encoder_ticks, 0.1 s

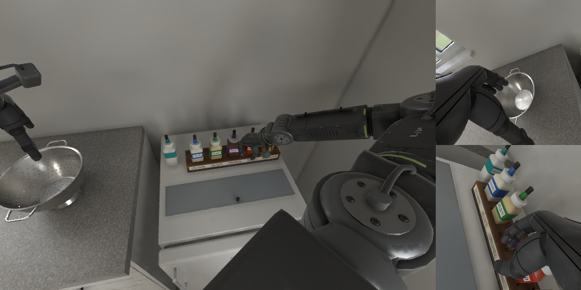R joints 83 98 -117 112 63 -22 20, 387 -448 132, 0 -1 -100, 99 15 0, 26, tips 12 20 104, 20 58 106, 6 58 105, -8 34 55, -18 33 50. L joints 135 23 -116 106 -89 66 -98, 510 31 448, 0 0 -100, -100 0 0, 81, tips 13 10 103, 18 -89 104, 3 -90 105, -11 -90 102, -24 -88 86. Torso joints 869. Base. Head -42 47. Camera 112 -55 689, 51 -45 -73, -67 -75 0
2991,3167,718,3322,2763,1793,2271,26,12,20,104,20,58,106,6,58,105,-8,34,55,-18,33,50,3584,2308,731,3257,1036,2802,928,81,13,10,103,18,-89,104,3,-90,105,-11,-90,102,-24,-88,86,869,0,0,2048,1574,2582

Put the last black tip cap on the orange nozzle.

3034,3122,527,3402,2256,1796,2769,26,13,19,105,20,59,106,6,58,105,-8,34,55,-18,33,50,3584,2308,730,3257,1036,2802,928,81,13,10,103,18,-89,104,3,-90,105,-11,-90,102,-24,-88,86,869,0,0,2048,1575,2581
